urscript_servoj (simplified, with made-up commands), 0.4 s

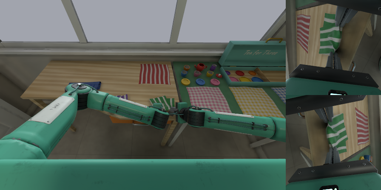R joints 50 58 -90 125 9 -52 -6, 503 -190 767, 64 27 -72, 74 4 68, 2. L joints 65 7 -105 106 20 -90 19, 497 -87 770, 67 -5 -75, -75 -3 -66, 3. Torso joints 611. Base. Head 0 52. Camera 130 -2 1395, 61 0 -79, 0 -100 0
right: servoj([0.8641, 1.0125, -1.5717, 2.1878, 0.1556, -0.9054, -0.1036])
right: rq_move(250)
left: servoj([1.1333, 0.1235, -1.8376, 1.8433, 0.3409, -1.5673, 0.3323])
left: rq_move(247)
set_torso([0.611])
set_base([0.000, 0.000, 0.0000])
set_head([-0.0017, 0.9072])

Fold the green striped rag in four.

right: servoj([0.8645, 1.0110, -1.5710, 2.1861, 0.1558, -0.9055, -0.1033])
right: rq_move(251)
left: servoj([1.1332, 0.1271, -1.8376, 1.8472, 0.3404, -1.5673, 0.3324])
left: rq_move(242)
set_base([0.000, 0.000, -0.0001])
